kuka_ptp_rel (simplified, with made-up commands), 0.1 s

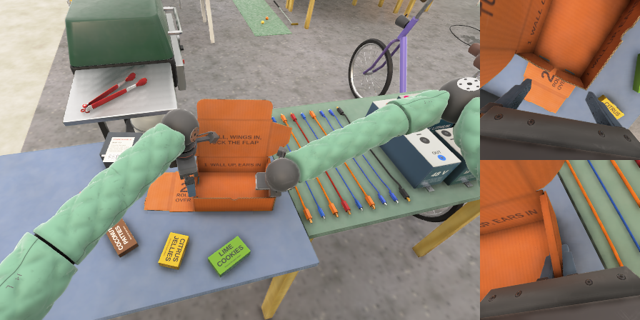R joints 100 42 -112 120 -119 84 -65, 723 -176 23, 40 -25 -88, -53 -85 0, 10. L joints 91 31 -89 94 88 -87 -45, 834 56 113, 7 -4 -100, -95 31 -8, 106. Torso joints 534. Base. Camera 351 241 759, 53 -41 -75, -57 -82 5

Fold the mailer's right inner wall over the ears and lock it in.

R: GRIP(8.3)
